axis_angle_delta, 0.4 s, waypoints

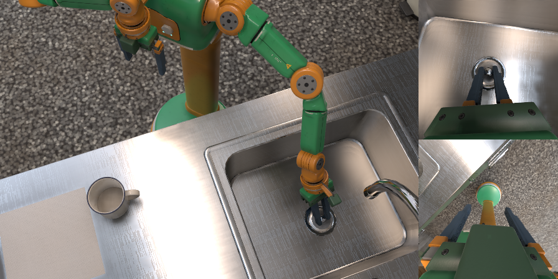R 226 26 1083, 0 0 -100, 0 -100 0, 80. L 299 581 768, 29 47 -84, 86 -51 1, 20. Camera 626 392 1925, -32 -16 -93, -44 90 0

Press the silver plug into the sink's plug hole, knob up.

right position: 0.1 0.1 0.0
left position: -0.1 -0.2 -1.0; rotation: -0.81 0.57 0.09 0.9; gripper: 0.0
